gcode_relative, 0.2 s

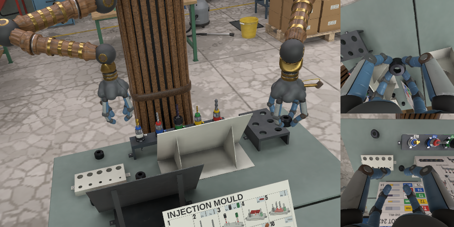R 450 -280 1127, 0 1 -100, 70 71 1, 58, tips 0 -39 179, 39 0 179, 0 39 179, -39 0 179. L 741 338 1129, 0 0 -100, 87 50 0, 41, tips 0 31 178, 31 0 178, -1 -30 178, -30 0 177. Base. Camera 1718 -282 1884, -84 15 -53, 23 97 -10

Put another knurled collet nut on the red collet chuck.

T1 G91 G1 X0.6 Y0.0 Z-0.2 A0.0 B0.0 C0.0 S57.5
T2 G91 G1 X0.2 Y-0.1 Z0.1 A0.0 B0.0 C0.0 S26.6
M100 (base) -1.2 0.0 0.0
